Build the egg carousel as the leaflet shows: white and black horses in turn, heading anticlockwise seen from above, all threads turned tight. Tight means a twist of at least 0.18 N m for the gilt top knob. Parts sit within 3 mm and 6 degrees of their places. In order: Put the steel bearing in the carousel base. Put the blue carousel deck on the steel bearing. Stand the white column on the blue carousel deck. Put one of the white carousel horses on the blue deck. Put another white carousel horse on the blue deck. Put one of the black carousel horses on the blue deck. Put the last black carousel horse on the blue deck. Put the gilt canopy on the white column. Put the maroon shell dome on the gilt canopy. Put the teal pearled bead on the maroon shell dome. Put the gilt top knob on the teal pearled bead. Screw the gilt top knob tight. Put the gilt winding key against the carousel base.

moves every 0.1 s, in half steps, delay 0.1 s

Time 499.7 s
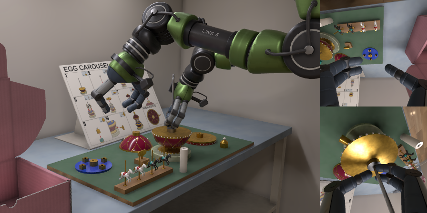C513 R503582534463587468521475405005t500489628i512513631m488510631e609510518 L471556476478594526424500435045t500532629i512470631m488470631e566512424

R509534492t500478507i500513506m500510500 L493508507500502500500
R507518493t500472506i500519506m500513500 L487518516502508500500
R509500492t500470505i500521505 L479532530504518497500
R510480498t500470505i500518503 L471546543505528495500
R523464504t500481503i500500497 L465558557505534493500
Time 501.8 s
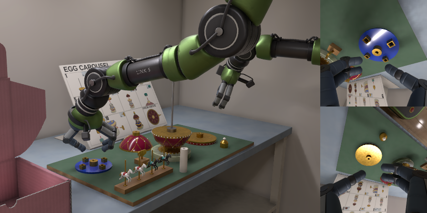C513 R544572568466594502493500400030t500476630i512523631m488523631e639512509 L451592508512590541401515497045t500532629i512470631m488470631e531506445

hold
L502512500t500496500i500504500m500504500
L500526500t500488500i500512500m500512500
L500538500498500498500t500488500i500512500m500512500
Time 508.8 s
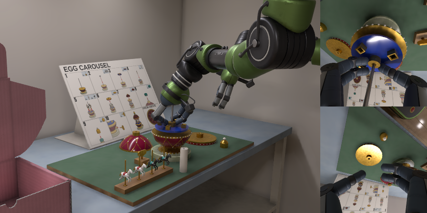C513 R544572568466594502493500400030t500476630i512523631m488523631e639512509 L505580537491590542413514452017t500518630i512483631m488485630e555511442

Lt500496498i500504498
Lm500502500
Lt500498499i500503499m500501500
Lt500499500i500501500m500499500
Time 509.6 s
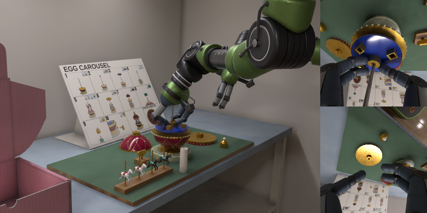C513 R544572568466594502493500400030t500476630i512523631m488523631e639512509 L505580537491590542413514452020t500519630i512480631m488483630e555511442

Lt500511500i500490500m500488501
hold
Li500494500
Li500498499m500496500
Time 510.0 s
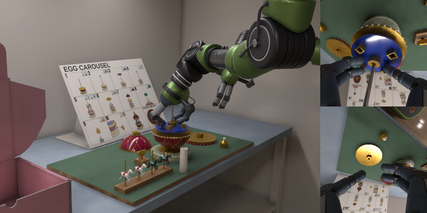C513 R544572568466594502493500400030t500476630i512523631m488523631e639512509 L505580537491590542413514452039t500529629i512471631m488473631e555511442

L501498496t500502500
L506486489t500502500
L512474478
L523466456500506500500t500500501
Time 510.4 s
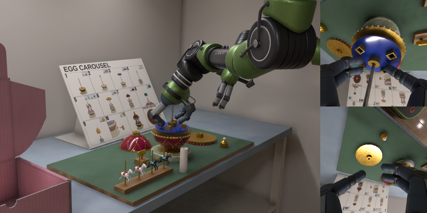C513 R544572568466594502493500400030t500476630i512523631m488523631e639512509 L506578535491590542413514452043t500531629i512471630m488471631e556512440

L532468436500514500500t500499500
L530480428500524500500
L523494431500534500500
L516506438500540498500
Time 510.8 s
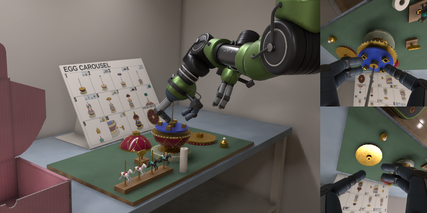C513 R544572568466594502493500400030t500476630i512523631m488523631e639512509 L510574526495590543409514461042t500530630i512471630m488471631e559513431

L511510445500542498500
L509512448500542498500
L510514450500542500500
L509514448502544500500
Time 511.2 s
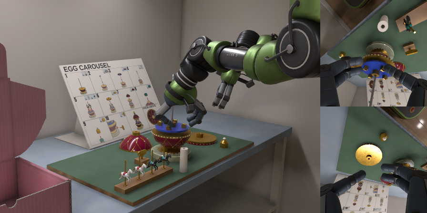C513 R544572568466594502493500400030t500476630i512523631m488523631e639512509 L512576515509591541402515487042t500530629i512471630m488471631e565512419

L510514450502542500500
L510516450502540500500
L509520456500538498500
L506522466500530500500
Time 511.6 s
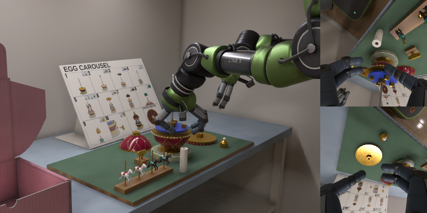C513 R544572568466594502493500400030t500476630i512523631m488523631e639512509 L514579507519590539402516511042t500530629i512471630m488471631e570511414

L504524477500520500500
L504518485500510500500
hold
hold
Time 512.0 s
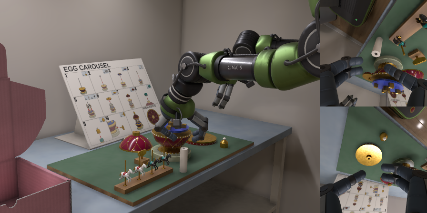C513 R544572568466594502493500400030t500476630i512523631m488523631e639512509 L515582504523590537403516520042t500530629i512471630m488471631e571511414

hold
L502512500t500496500i500504500m500504500
L504526499t500488500i500512500m500512500
L502538498t500488500i500512500m500512500
L502540498t500494500i500505500m500505500
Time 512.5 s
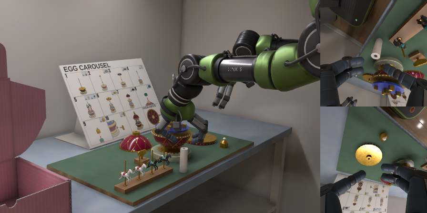C513 R544572568466594502493500400030t500476630i512523631m488523631e639512509 L515585504523590537403516520028t500523630i512477631m488477631e571511415

L502538498t500496498i500503499m500503499
L502532498t500497500i500503500m500503500
L502520498t500497498i500503499m500503499
Lt500493497i500506498m500506498
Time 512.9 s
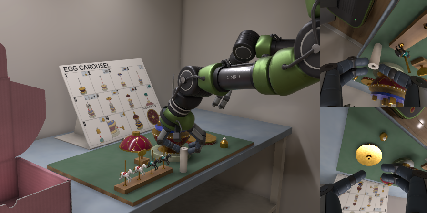C513 R544572568466594502493500400030t500476630i512523631m488523631e639512509 L515592504523590537403516520017t500517629i512483630m488483630e570511416

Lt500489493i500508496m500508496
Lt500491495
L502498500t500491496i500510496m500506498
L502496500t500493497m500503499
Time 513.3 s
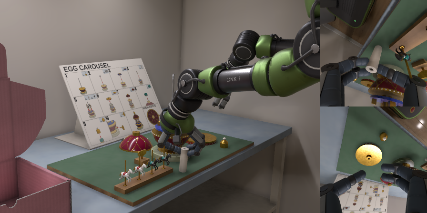C513 R544572568466594502493500400030t500476630i512523631m488523631e639512509 L515592504523590537403516520009t500513626i512483630m488490627e570511416

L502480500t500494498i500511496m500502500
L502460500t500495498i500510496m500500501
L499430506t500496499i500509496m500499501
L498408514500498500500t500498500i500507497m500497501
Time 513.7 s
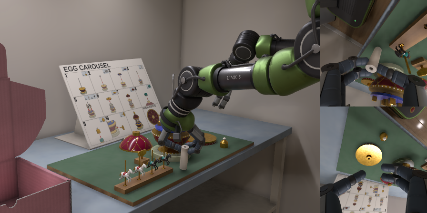C513 R544572568466594502493500400030t500476630i512523631m488523631e639512509 L515588504523590537403516520008t500513627i512483631m488491628e571511415

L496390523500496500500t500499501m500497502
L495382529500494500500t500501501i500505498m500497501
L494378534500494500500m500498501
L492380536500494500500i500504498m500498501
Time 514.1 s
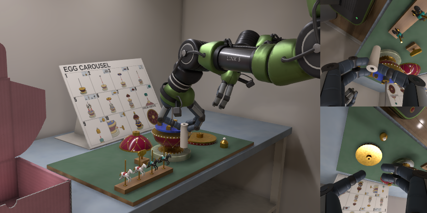C513 R544572568466594502493500400030t500476630i512523631m488523631e639512509 L514570508522590537403516518012t500515629i512483631m488488629e570511415

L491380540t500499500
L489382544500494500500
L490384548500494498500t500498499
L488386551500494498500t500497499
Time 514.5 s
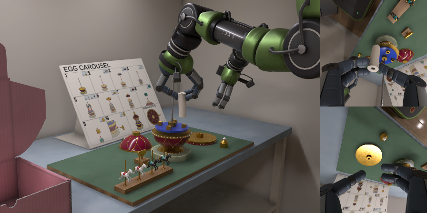C513 R544572568466594502493500400030t500476630i512523631m488523631e639512509 L512552514520590538402516515013t500516630i512484630m488487630e566512420

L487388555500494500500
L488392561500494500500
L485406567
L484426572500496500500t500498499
